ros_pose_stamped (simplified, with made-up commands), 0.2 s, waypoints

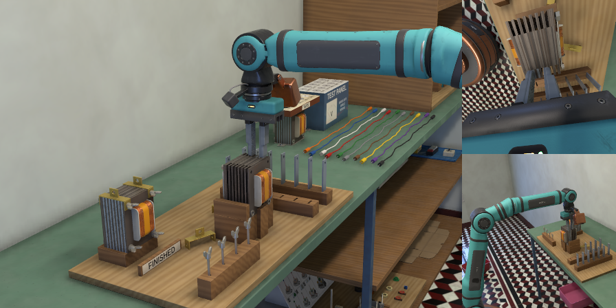R 785 116 205, 1 0 -100, 99 15 1, 18. Base. Camera -61 1214 653, 61 -73 -31, -77 -64 -3
pose: {position: {x: 0.7845, y: 0.1157, z: 0.2055}, orientation: {x: 0.651, y: 0.759, z: 0.002, w: 0.002}}
gripper: {position: 0.0179}
base: {forward: 0.0000, left: 0.0000, turn_left: 0.000}

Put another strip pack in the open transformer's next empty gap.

pose: {position: {x: 0.7847, y: 0.1152, z: 0.2071}, orientation: {x: 0.651, y: 0.759, z: 0.001, w: 0.001}}
base: {forward: 0.0000, left: -0.0001, turn_left: 0.000}
